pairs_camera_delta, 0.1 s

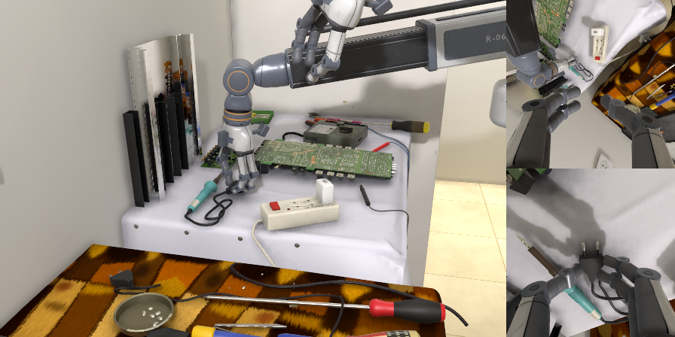R -41 34 1130, -6 90 43, 63 36 -68, 22, tips 0 -19 143, 12 24 146, -12 15 144. L 87 -161 785, -32 68 66, 22 73 -65, 28, tips 0 23 145, 12 -22 146, -12 -22 146. Camera 489, -3 -92 -38

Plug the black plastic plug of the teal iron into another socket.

R: position x=+6 y=-16 z=-16 rotation rx=+14.1 ry=+7.4 rz=+8.0 grip=-15 thumb thumb_x=+0 thumb_y=+20 thumb_z=-9 index index_x=+0 index_y=-23 index_z=-8 middle middle_x=+0 middle_y=-11 middle_z=-4 | L: position x=+0 y=+0 z=+0 grip=+1 thumb thumb_x=+0 thumb_y=+0 thumb_z=+0 index index_x=+0 index_y=+0 index_z=+0 middle middle_x=+0 middle_y=+0 middle_z=+0
